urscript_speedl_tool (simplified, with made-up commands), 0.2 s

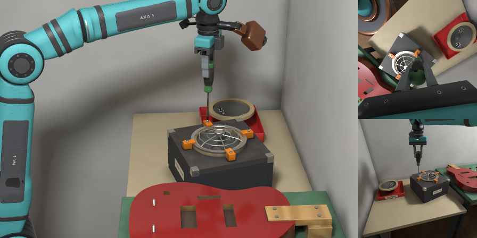R 76 717 1648, 0 100 0, 37 0 93, 31. Base. Camera 1814, -1 47 88, 100 2 0

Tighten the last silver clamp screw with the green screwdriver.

speedl(in_tool([0.003, 0.000, 0.000, -0.01, 0.00, 2.06]), a=5)
rq_move(203)
set_base([0.000, 0.000, 0.00])
